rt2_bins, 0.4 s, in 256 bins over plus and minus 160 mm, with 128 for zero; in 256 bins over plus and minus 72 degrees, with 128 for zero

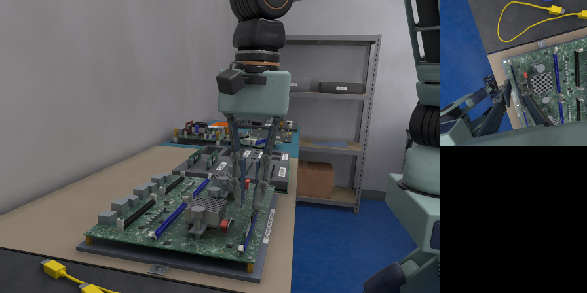R 410 322 81, 0 1 -100, 100 -1 0, 15. Base. Camera 354 792 252, 21 -96 -21, -97 -22 3

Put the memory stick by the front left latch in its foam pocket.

0 128 105 99 128 128 128 227 128 128 128
